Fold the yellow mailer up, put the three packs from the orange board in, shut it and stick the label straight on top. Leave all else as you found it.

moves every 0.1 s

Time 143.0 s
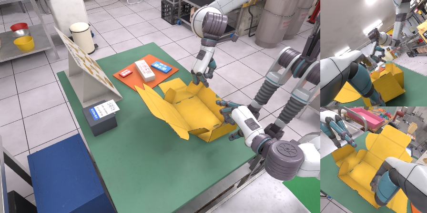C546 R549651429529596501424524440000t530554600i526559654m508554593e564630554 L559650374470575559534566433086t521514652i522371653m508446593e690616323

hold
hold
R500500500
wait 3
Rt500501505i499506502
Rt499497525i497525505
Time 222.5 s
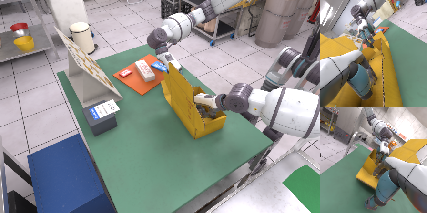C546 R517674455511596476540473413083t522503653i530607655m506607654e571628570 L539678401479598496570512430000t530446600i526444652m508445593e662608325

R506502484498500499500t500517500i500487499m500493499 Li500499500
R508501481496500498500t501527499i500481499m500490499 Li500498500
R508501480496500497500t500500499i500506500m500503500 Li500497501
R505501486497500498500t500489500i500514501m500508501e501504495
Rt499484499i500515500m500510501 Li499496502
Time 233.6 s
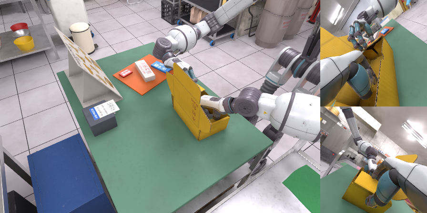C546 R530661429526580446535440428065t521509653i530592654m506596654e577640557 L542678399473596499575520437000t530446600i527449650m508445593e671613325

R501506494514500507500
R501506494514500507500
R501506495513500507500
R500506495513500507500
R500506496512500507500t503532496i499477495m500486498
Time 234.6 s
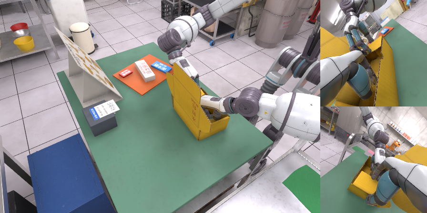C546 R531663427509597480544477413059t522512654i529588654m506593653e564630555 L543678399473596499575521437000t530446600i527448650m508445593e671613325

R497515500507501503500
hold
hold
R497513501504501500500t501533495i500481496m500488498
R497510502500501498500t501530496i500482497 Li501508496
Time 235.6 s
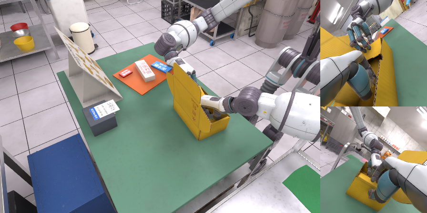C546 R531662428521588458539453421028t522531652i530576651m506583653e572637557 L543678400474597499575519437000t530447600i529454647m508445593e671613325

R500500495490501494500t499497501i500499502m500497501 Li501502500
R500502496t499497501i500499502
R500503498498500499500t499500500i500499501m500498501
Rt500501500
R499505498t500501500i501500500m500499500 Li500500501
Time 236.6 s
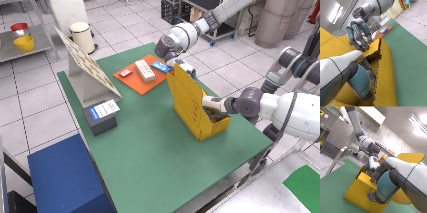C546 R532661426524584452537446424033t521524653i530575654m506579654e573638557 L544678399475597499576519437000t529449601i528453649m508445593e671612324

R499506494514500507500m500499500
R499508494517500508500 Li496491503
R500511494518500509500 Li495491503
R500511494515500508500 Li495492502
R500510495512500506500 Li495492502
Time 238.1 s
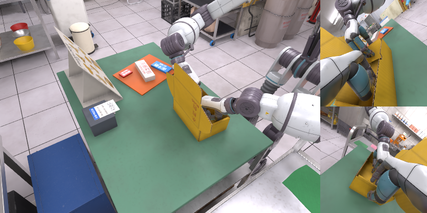C546 R532668425504599491544490411029t521526653i530576655m506575654e561629551 L544678399474597499575520437000t529448601i527447651m508445593e671612324

R495509498505500502500t503532492i500481493m500494497 Li493484504
R495510497505500502500t502532490i499482492m501493496 Li492483504
R496511496504500502500t502531490i499484493m501493497
R496512495504500502500t501529491i499484494
R496513495504500502500 Li492483504
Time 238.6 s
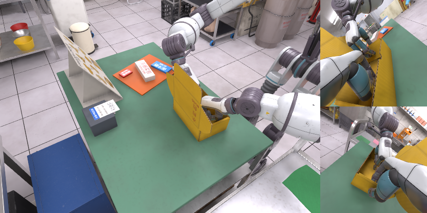C546 R530670426500600500544500410013t523535652i530568653m507569651e559627548 L544678398474597499575520437000t529448601i527445652m508445593e672612324

R496515495505500502500 Li492483504
R495517494506500502500 Li492482504
R495516494506500503500
R496515494505499503500 Li492481504
R496513495503499502500
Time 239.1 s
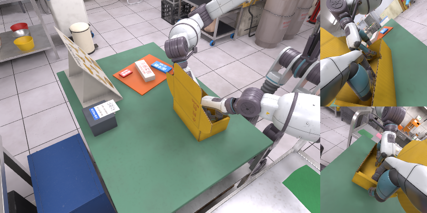C546 R530673426494599511543512411007t523536652i530562651m507565650e557626545 L544678398474597499575520437000t529448601i527445652m508445593e672612324

Li491480504
hold
Li491479504
hold
L497514500i491478504
L498505499
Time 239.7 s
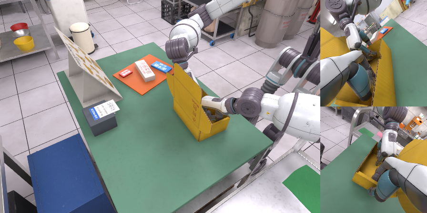C546 R530673426494599512543514411006t524536652i530561651m507565650e556626544 L545678398474597499575519437000t529448601i526443653m508445593e672612324

L498495499t501498499i491478504
L498483498500499500500t501498499i491484502e501491496
Rt502526492i499486495m500496500 L501467501500497502500i498502499e505490495
L505458507500495504500i501510498e508495496
L506458518500493505500i502512497
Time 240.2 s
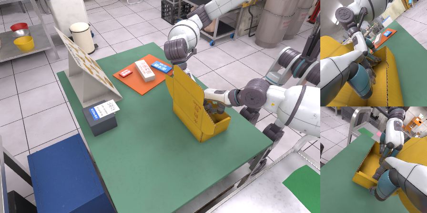C546 R528673425494599512543513411004t522540652i528563652m507565651e556626543 L545665399472596498577521440000t530445600i525433656m508445593e674609322

L503463529500491506500i501507498
L501473541500491507500
L500483548500491508500
Rt503525492i501488495 L497493548500492508500i500501500
L493502541500494506500i500501500
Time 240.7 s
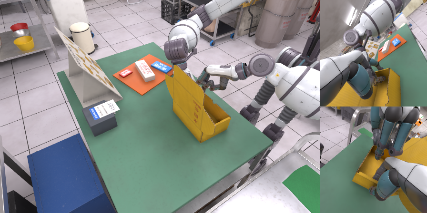C546 R529673425494599512544513411004t521539652i528562652m507565651e556626543 L546651419460592493582532453000t530445600i526439654m508445593e671625333

Rt503524492 L490510531500496503500
Rt503523492i501488495m500497499 L489514522e486516520
Ri501489495 L492512514
hold
hold
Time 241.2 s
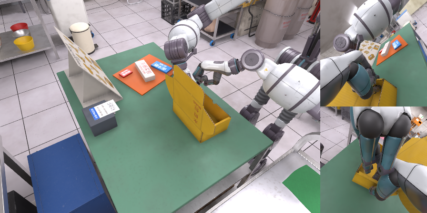C546 R528673425494599512544513411004t522539652i529563652m507565652e556626543 L542655429458590491583534456000t530445600i526440654m508445593e666633342

Rt503522493
L499502500
hold
hold
L498503500
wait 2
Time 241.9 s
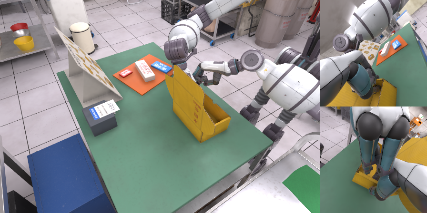C546 R528673425494599512544513411004t522539652i529563652m506565651e556626543 L542656429458590491583534455000t530445600i526440654m508445593e666633342

L499502499
L498505497500498500500
L497507495500495500500m501500499
L497511495
L498514495
R501509502500500500500 L498517494
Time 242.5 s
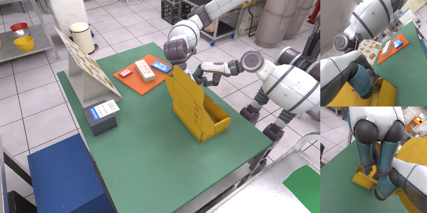C546 R528673425495599513544514411004t522539652i529562652m507564651e556626542 L542657429457589490584536458000t530445600i526440654m509445593e668636344

Rt502523492 L498519493m500501500
L497517493
L497521492
L497525492i500503499
L496528491i501504499
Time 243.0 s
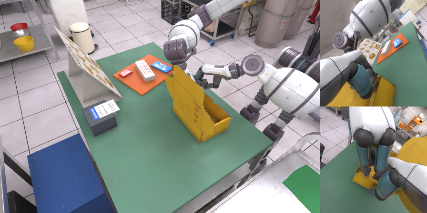C546 R528673425495599513544514411004t521540652i529563652m506565652e556626542 L542659428455589491583538458000t530445600i525436655m509446593e670636344

L496528491i501506498
L495527492498498495500
L494527492i501509497
Lm500499501
Li502510497
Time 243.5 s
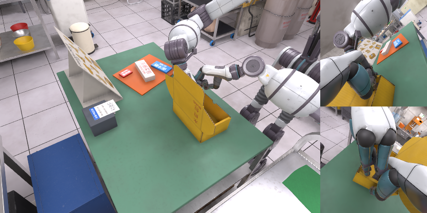C546 R529674425494599513543514411004t520540652i529564653m506566652e556626543 L542660428455589492583538459000t530445600i525436655m509446593e671637344

Rt503517495i500490496m500497498
Rt501506499i500497499m500499500 Li502511497
Rt500499500i500501500m500501500
hold
Ri500501500m500501500 Li502513495
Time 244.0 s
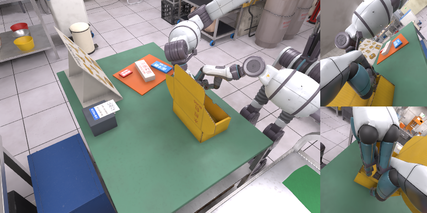C546 R530675425495599513544514411008t519538652i529565653m506567652e556627543 L543660428454589492582539459000t530445600i525434655m509446593e672637344

Rt501500500i500501500m500501500 L493527492
Rt501498500i500503500m500504500
Rt501493500i500511500m500511500 Li502513496
Rt501490501i501518501m500514502 Li502514495m500498501
Rt501490501i501514501
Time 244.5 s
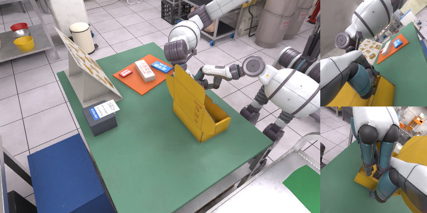C546 R529675425495599513544514411028t521530652i529580653m506579653e556627543 L542660428454589492582539459000t530445600i525436655m509446592e671637344

Rt501492501i501507501 Li503516494
Rm500502501 Li503517494
Rt501498501i500500501 Li503518493m500499502
Rt501500500 Li503519493
Rt501502501 Li503519493
R498500498t501503500
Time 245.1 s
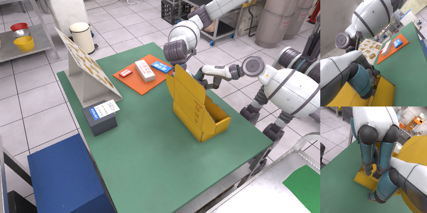C546 R529675426495599513544513411037t522525653i530583655m506583655e556626543 L542660428454589492582539459000t530445600i525438654m509446593e671637344

R499496498t500503500 L496526492
R499494498t500503500 L496520494i503519492
R500492499t500503500 L497513496
R500490499 L498505497i503520491
R501490499t501502500 L501496496i502519492e490490495
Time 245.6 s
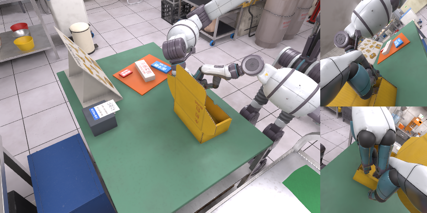C546 R528672425496599512544513411034t521529654i530583655m506583655e555626543 L541659427456589490583537459000t530445600i527446652m509445593e670637344

Rt501502500 L505486493499500495500i502514493e492484488
R502498500 L510476487501500495500i501504498e496477482
L515478475502501492500i500498501
L517483466503502490500m500500499
Rt499501500 L515488468503502490500i499495502m500501499
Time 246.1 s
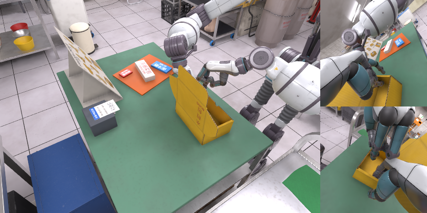C546 R528670425494599512544514411032t522530654i530583655m506583655e555625543 L547648418464593492586529458000t530446600i527444652m509445594e671625333

L512493476503501492500i499496501
Rt499502500 L507498487502501495500
Rt500502500
hold
L500502501
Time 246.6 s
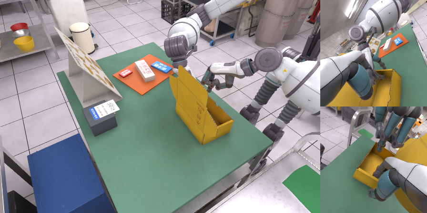C546 R529670425494599512544514411030t521533654i530583655m506583655e555625543 L550646412471595495587524458000t530446600i526441653m509446593e673619328

hold
hold
R502503501 L501503500
R503503502 L502503500
hold
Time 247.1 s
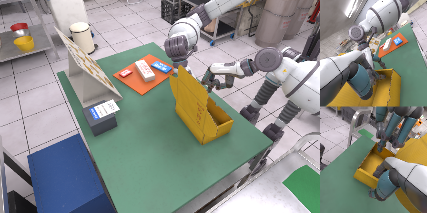C546 R529670425494599512544514411029t521533654i530583655m506583655e556625544 L551646411471596495587524458000t530446600i526441653m509446593e673619328

hold
hold
R501501500 L501501498
R504493501498500499500t500497500i500503500m500503500 L505499489501502499500
R508483501495500497500t500493500i500507500m500507500 L510497478501504499500
R511469504493502496500t500490500i500510500m500510500 L516495464502507499500
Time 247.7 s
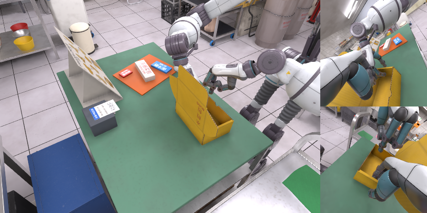C546 R531667425496600509544510411035t521530654i530586655m506586655e556625546 L552645407471596496586524456000t530446600i526441653m509446593e677615325

R510462508492505496500t500489500i500511500m500511500 L521494454503509498500
R503465517493511497500t500489500i500511500m500511500 L523492448504510497500
R495476526496516497500t500489500i500511500m500511500 L523493448504510497500
R488486531497519498500t500489500i500511500m500511500 L521493448504509498500
R485492532498520499500t500488500i500511500m500511500 L520492451503509498500
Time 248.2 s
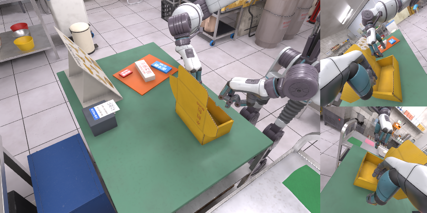C546 R531651434500600499524499403069t521514654i530603655m506603655e560620562 L563641382474596505578524443000t530446600i526441653m509446593e697595312

R485495532499520499500t500488500i500511500m500511500 L517494459503508497500
R485494532499520500500t500488500i500511500m500511500 L513495468502506498500
R485494532499519500500 L507498482
R483495531499519500500 L502500494501501499500
R480497530500520500500
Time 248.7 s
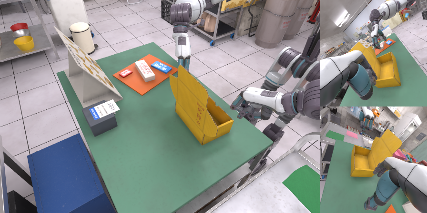C546 R523648451500600497488497401099t521498654i530618655m506617655e567613582 L569639368477597510574524437000t530446600i526441653m509446593e705588310

R477498528500520500500
R473500526500519500500e507484521
R470502525501519499500
R468503525501520499500
R467503524501520500500
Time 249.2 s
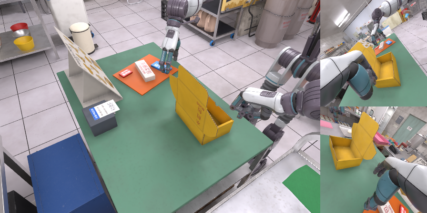C546 R509647466500600497453498412099t521498654i530618655m506617655e571606591 L569639368477597510574524437000t530446600i526441653m509446593e705588310

R467503524501520500500
R467503524501520500500
R467503524501519500500
R467504524501519500500
R466503524501520500500
